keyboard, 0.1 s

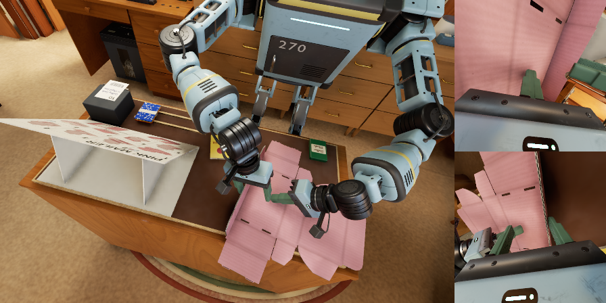R 114 548 261, 30 94 -14, -85 33 41, 70. L 190 598 268, -65 70 30, -63 -72 30, 0. Base. Camera 625, 6 81 59, 100 -7 0

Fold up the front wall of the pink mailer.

R> d7 f5 s3 x15
